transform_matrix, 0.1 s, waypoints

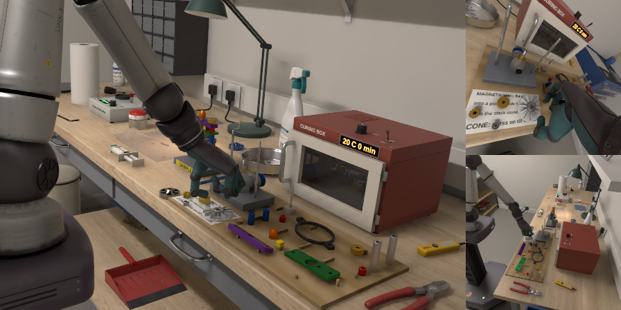R 457 58 51, 0 0 -100, 86 -50 0, 19, tips 17 23 106, 17 70 108, 6 44 75, -10 40 66, -21 39 60. Base. Camera -97 -702 456, 58 75 -31, 80 -59 7
matrix: 0.504 0.864 -0.002 0.457 0.864 -0.504 -0.001 0.058 -0.002 -0.001 -1.000 0.051; gripper: 0.019; thumb: 0.017 0.023 0.106; index: 0.017 0.070 0.108; middle: 0.006 0.044 0.075; ring: -0.010 0.040 0.066; little: -0.021 0.039 0.060
base: 0.000 0.000 0.000

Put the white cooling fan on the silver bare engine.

matrix: 0.510 0.860 -0.001 0.467 0.860 -0.510 -0.002 0.064 -0.002 0.000 -1.000 0.034; index: 0.017 0.070 0.107; little: -0.021 0.040 0.058
base: 0.000 0.001 0.000
